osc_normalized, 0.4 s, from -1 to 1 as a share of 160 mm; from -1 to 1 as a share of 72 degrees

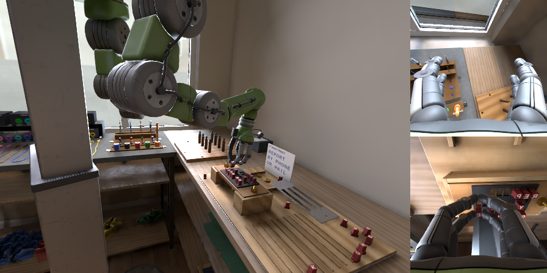R 442 -125 119, -16 6 -99, -35 -94 0, 0, tips 18 -7 146, 18 5 146, -18 11 147, -18 -13 147. L 498 572 352, 59 52 -62, 78 -57 26, 126, tips 18 74 147, 18 -74 147, -18 -74 147, -18 74 147. Base. Camera -148 -575 425, 65 71 -27, 75 -66 5

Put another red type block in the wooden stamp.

[0.000, -0.001, -0.017, -0.001, -0.002, 0.003, 1.00, 0.000, 0.000, 0.000, 0.000, 0.000, 0.000, 0.000, 0.000, 0.000, 0.000, 0.000, 0.000, 0.002, -0.001, -0.001, 0.000, 0.000, 0.000, -1.00, 0.000, 0.000, 0.000, 0.000, 0.000, 0.000, 0.000, 0.000, 0.000, 0.000, 0.000, 0.000, 0.000, 0.000, 0.000]
